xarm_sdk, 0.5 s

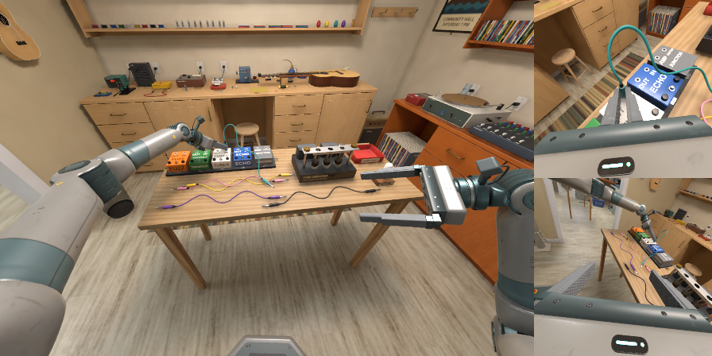R 459 -249 239, 35 84 -42, 94 -32 13, 128. L 932 241 86, 63 -46 -63, -59 -80 0, 13. Camera 136 1 580, 75 2 -66, 2 -100 0
right.set_servo_cartesian([459.0, -249.3, 239.4, 162.3, -63.9, 87.1])
right.set_gripper_position(850)
left.set_servo_cartesian([931.6, 241.0, 86.0, -179.8, -51.3, -36.5])
left.set_gripper_position(85)

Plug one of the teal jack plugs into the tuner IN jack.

right.set_servo_cartesian([460.5, -248.9, 239.1, 162.4, -63.8, 87.0])
left.set_servo_cartesian([931.9, 240.4, 77.9, -180.2, -50.1, -36.4])
left.set_gripper_position(0)
